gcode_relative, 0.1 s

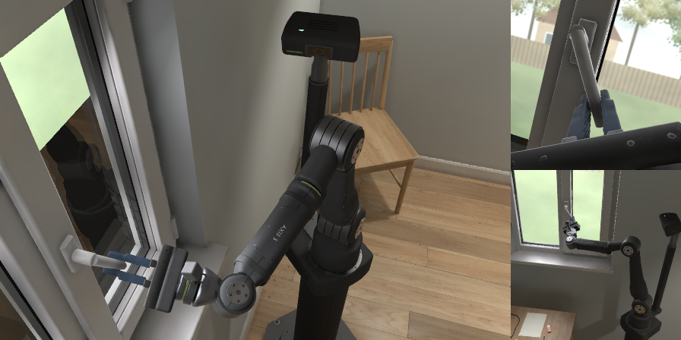R 143 -636 1406, -54 -78 32, -61 63 49, 17. Camera 681 -641 2113, -62 34 -71, 48 88 0

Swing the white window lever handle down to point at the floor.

G91 G1 X4.1 Y-4.1 Z-1.6 A-2.9 B-3.1 C0.0 S0.0
